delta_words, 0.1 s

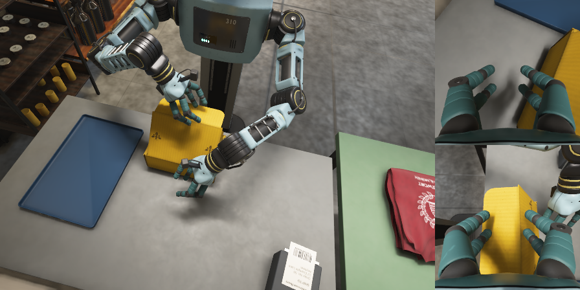R -15 582 480, 59 79 -17, -23 -4 -97, 56, tips 18 -36 131, 19 36 131, -19 36 131, -19 -37 131. L -43 711 295, -60 78 -15, -23 1 97, 41, tips 18 29 131, 19 -28 131, -19 -28 131, -19 28 131. Base. Camera 1603, 7 85 53, 100 -9 0

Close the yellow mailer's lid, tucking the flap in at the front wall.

R right 1 down 11 away 6 tipnear 9 tipleft 2 open 1i500500500m500500500r500501501 L left 22 down 17 away 14 tipaway 1 ccw 1 open 1t500500500i500499500m500499500r500500500 B500500500
